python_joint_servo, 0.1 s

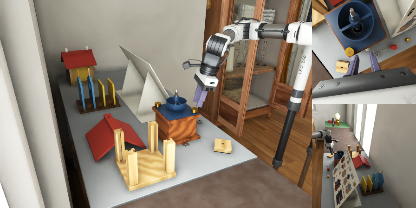R joints 81 87 -93 120 -107 86 54, 673 -179 898, 18 -13 -98, -26 -96 8, 30. Torso joints 668. Base. Camera 1183 533 1288, -38 -82 -42, -91 42 0
arm.servo_j([1.409, 1.520, -1.629, 2.090, -1.861, 1.493, 0.947])
arm.gripper.move(0.030)
torso.move(0.668)
base.move(0.000, 0.000, 0.000)

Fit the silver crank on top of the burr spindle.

arm.servo_j([1.450, 1.546, -1.665, 2.123, -1.879, 1.422, 0.638])
